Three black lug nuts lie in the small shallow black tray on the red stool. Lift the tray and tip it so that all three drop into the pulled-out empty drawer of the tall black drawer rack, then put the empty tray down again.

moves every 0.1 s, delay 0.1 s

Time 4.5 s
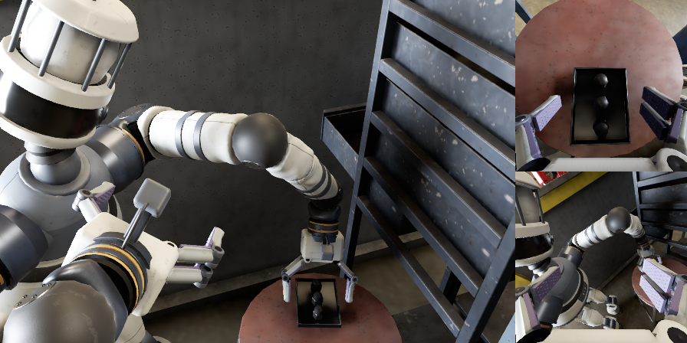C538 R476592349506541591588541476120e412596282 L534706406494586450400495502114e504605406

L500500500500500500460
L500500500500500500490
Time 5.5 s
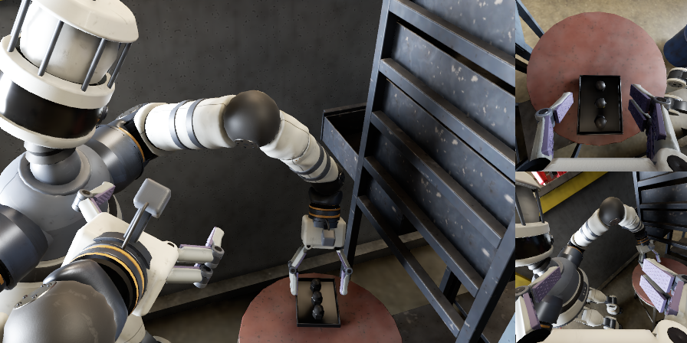C538 R476592349506541591588541476120e412596282 L534695406495586450400495501090e501595408

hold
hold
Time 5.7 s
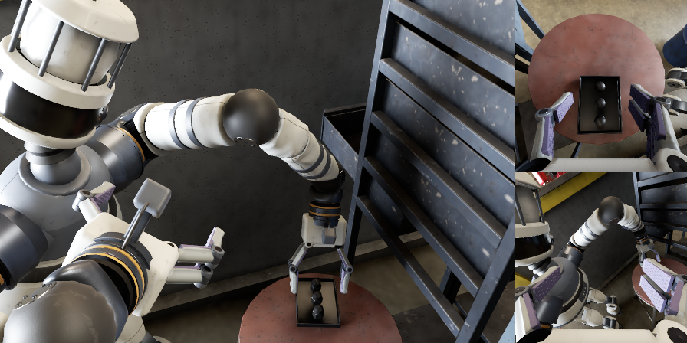C538 R476592349506541591588541476120e412596282 L534694406495586450400495501090e501595408

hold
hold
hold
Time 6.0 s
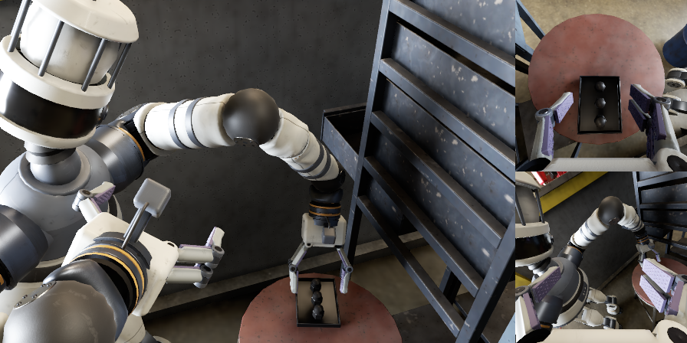C538 R476592349506541591588541476120e412596282 L534694406494586450400495502090e501595408

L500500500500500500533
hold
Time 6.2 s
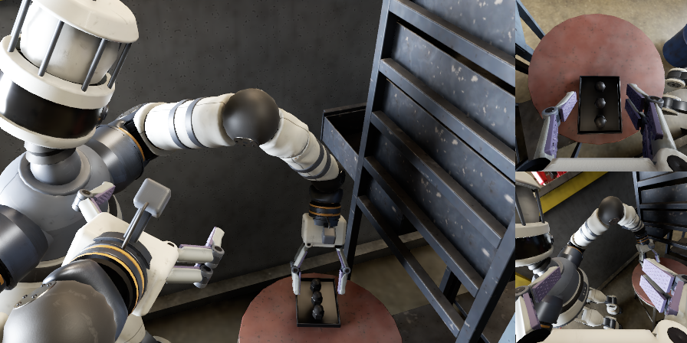C538 R476592349506541591588541476120e412596282 L534694406494586450400495502079e501595408

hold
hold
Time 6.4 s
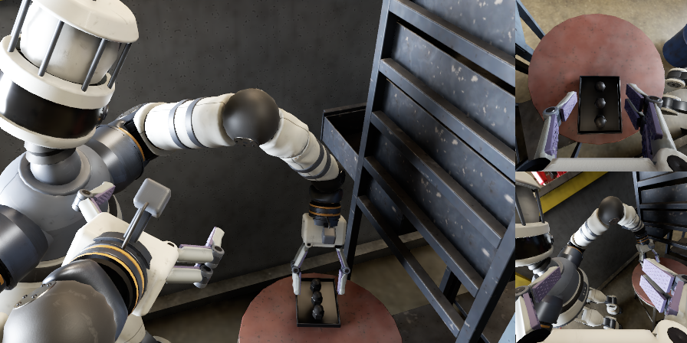C538 R476592349506541591588541476120e412596282 L534694406494586450400494502090e501595408

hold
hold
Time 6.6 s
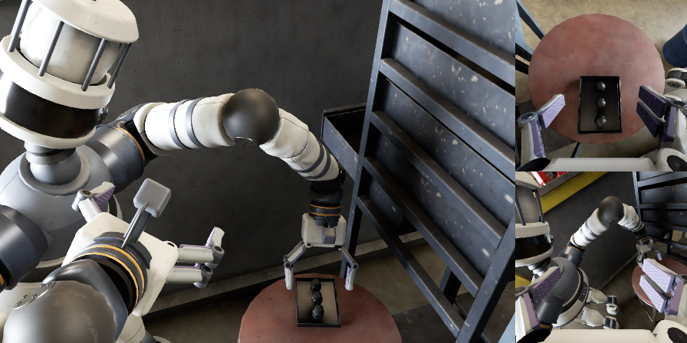C538 R476592349506541591588541476120e412596282 L534694406494586450400495502120e501595408

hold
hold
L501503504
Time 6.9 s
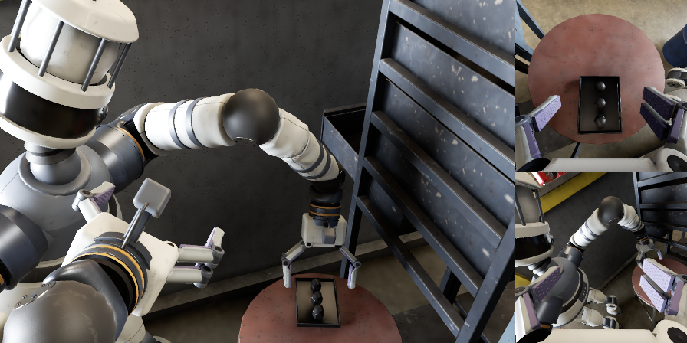C538 R476592349506541591588541476120e412596282 L534694406494586450400495502120e501595408

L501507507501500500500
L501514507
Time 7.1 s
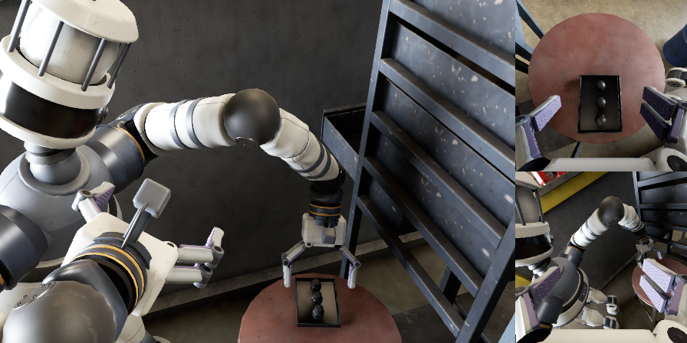C538 R476592349506541591588541476120e412596282 L534695407494586450400495502120e501595408

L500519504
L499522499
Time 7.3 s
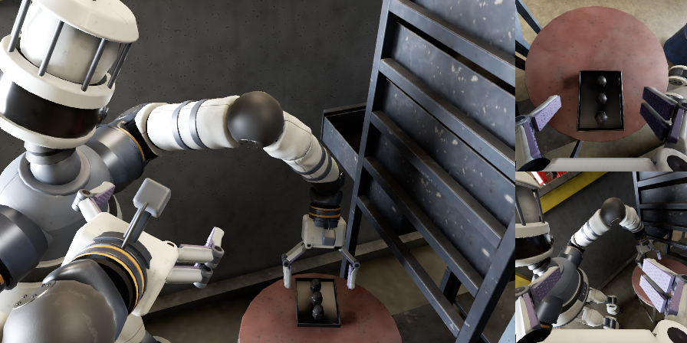C538 R476592349507541591588541475120e412596282 L535698408494587450400494502120e502597409

L499521495
L499514494
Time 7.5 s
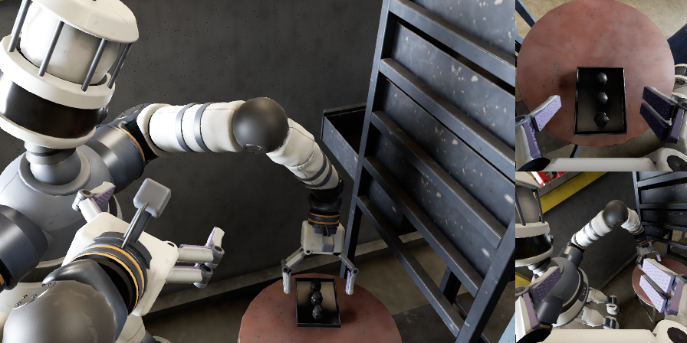C538 R476592349507541591588541475120e412596282 L534703408494587450400494502120e504600410

L499508496
hold
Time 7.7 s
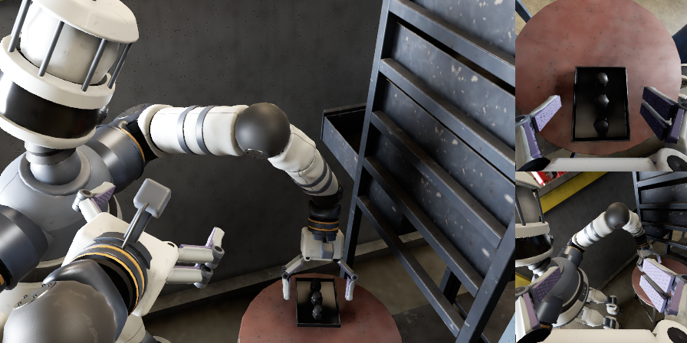C538 R476592349506541591588541476120e412596282 L534706406494587450400494502120e505602410

L500501500
hold
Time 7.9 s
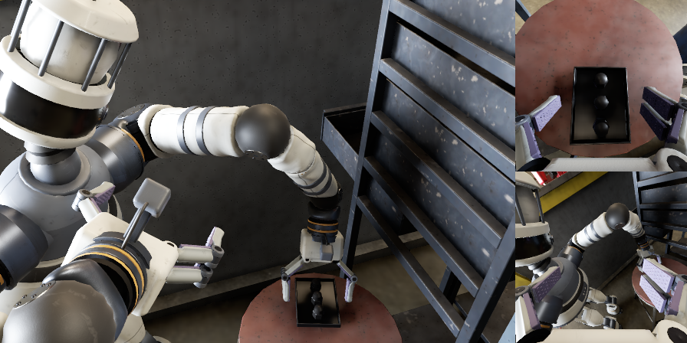C538 R476592349506541591588541476120e412596282 L534706406494587450400494502120e505602409

L500500500500500500460
L500500500500500500460
L500500500500500500460
hold
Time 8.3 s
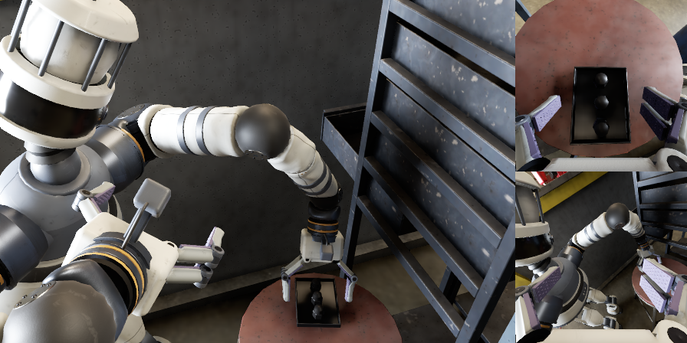C538 R476592349506541591588541476120e412596282 L534706406494587450400494502120e505602409

L500500500500500500460
L500500500500500500460
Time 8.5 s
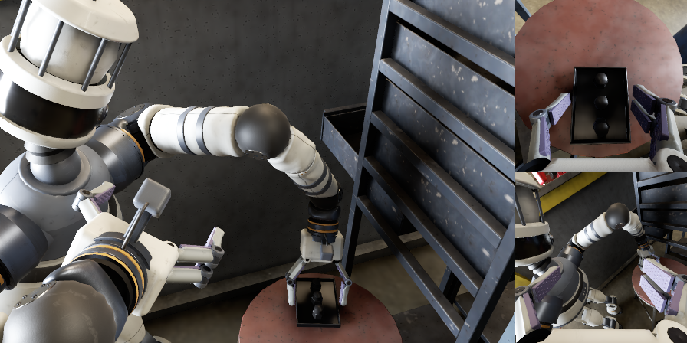C538 R476592349506541591588541476120e412596282 L534706406495587450400495502090e505602410

L500500500500500500490
L500500500500500500490
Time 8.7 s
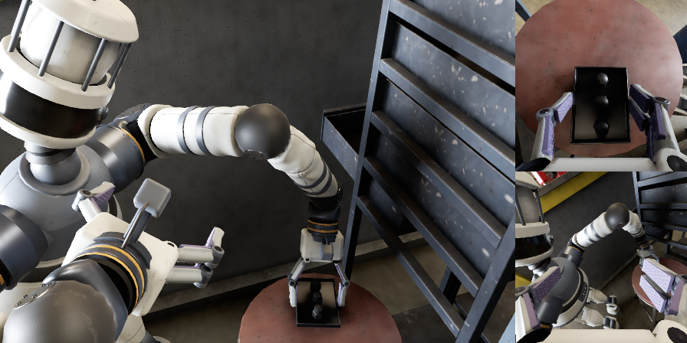C538 R476592349506541591588541476120e412596282 L534706406494587450400494501089e505602410

L500498500500500500490
L500494500e496496496
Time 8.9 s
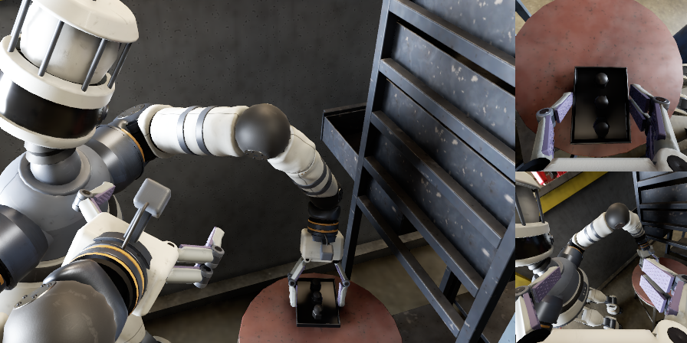C538 R476592349506541591588541476120e412596282 L534706406494587450400494502089e505602410

L500486500e493492494
L500477499e491484497
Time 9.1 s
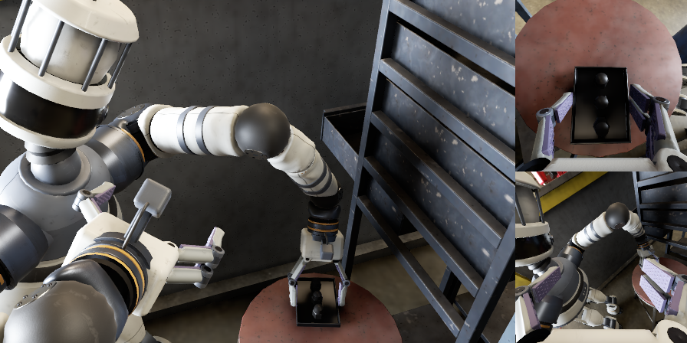C538 R476592349506541591588541476120e412596282 L534705406495587450400495501089e505602409

L500474499e490482498
L500479500
